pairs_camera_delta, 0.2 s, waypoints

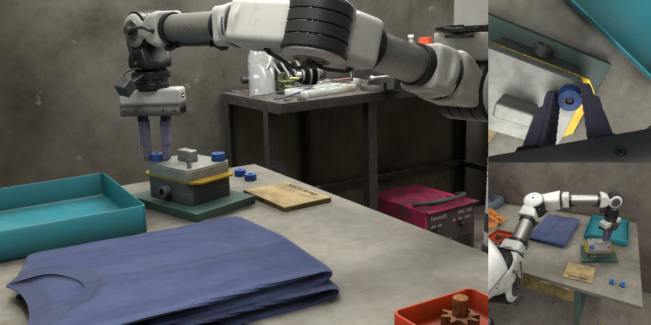R -160 -16 1162, 4 97 22, -98 0 19, 25. Base. Camera 328, -6 -97 -22

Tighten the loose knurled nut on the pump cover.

position x=+0 y=+0 z=+0 rotation rx=+0.0 ry=+0.1 rz=-0.1 grip=-24 | base forward=+0 left=+0 turn_left=+0.0
